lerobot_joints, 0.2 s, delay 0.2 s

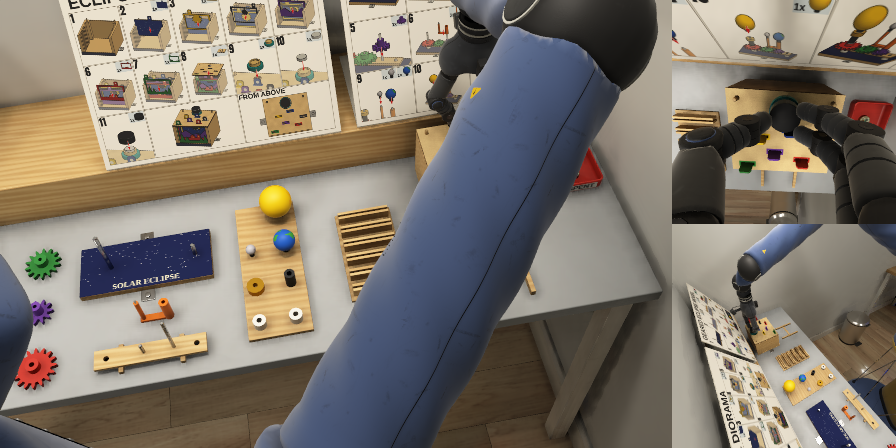R joints 123 11 -144 79 -49 40 -149, 931 -139 157, 0 0 -100, 58 -81 0, 26, tips 0 -26 177, 15 23 179, -15 22 178. Torso joints 554. Base. Camera 52 -385 1096, 50 30 -81, 44 -90 -6
{"j1.pos": 123.2, "j2.pos": 11.2, "j3.pos": -144.4, "j4.pos": 79.0, "j5.pos": -49.0, "j6.pos": 39.8, "j7.pos": -148.9, "grip.pos": 17, "thumb_x.pos": 0.0, "thumb_y.pos": -25.5, "thumb_z.pos": 176.8, "index_x.pos": 15.2, "index_y.pos": 23.2, "index_z.pos": 178.7, "middle_x.pos": -15.2, "middle_y.pos": 22.4, "middle_z.pos": 178.4, "t1.pos": 553.9, "forward.pos": 0.0, "left.pos": 0.0, "turn_left.pos": 0.0}

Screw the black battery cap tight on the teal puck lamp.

{"j1.pos": 122.1, "j2.pos": 12.0, "j3.pos": -142.7, "j4.pos": 78.4, "j5.pos": -51.0, "j6.pos": 39.0, "j7.pos": -141.9, "grip.pos": 5, "thumb_x.pos": 0.0, "thumb_y.pos": -20.9, "thumb_z.pos": 174.8, "index_x.pos": 15.2, "index_y.pos": 19.5, "index_z.pos": 176.6, "middle_x.pos": -15.2, "middle_y.pos": 18.7, "middle_z.pos": 176.5, "t1.pos": 554.0, "forward.pos": -0.1, "left.pos": -0.1, "turn_left.pos": 0.0}
